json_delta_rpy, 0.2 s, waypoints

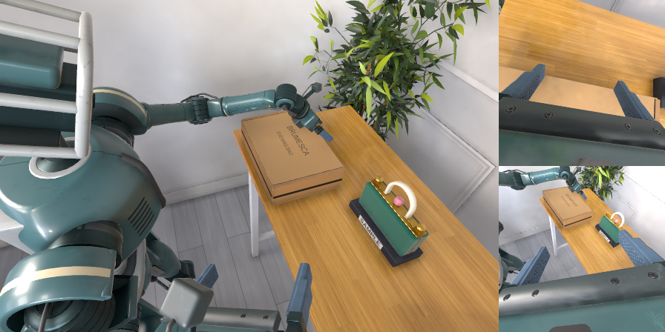R 310 -284 442, 49 75 -46, 87 -35 36, 110. L 672 296 129, 67 5 -74, 10 -100 2, 110. Base. Camera 285 -415 777, 12 67 -73, 98 -21 -2

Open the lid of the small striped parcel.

{"right": {"position": {"x": 0.0, "y": -0.5, "z": 0.7}}, "left": {"position": {"x": 22.7, "y": 10.6, "z": -35.0}, "rotation": {"roll": 0.1, "pitch": -0.2, "yaw": 0.0}}, "base": {"forward": -0.1, "left": 0.0, "turn_left": 0.0}}
